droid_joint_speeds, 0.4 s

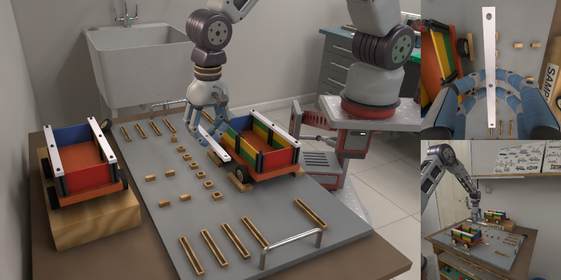R joints 57 34 100 0 45 4, 594 -478 139, 1 -1 -100, 49 -87 1, 9, tips 18 -13 146, 18 13 146, -18 13 145, -18 -13 146. Torso joints 416. Base. Camera 1342 -412 546, -87 -7 -48, -8 100 1

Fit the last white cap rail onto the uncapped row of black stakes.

[-0.01, -0.34, 0.61, 0.00, -0.26, 0.01, 1.00, 0.000, 0.000, 0.000, 0.000, 0.000, 0.000, 0.000, 0.000, 0.000, 0.000, 0.000, 0.000, 0.000, 0.000, 0.000, 0.000]
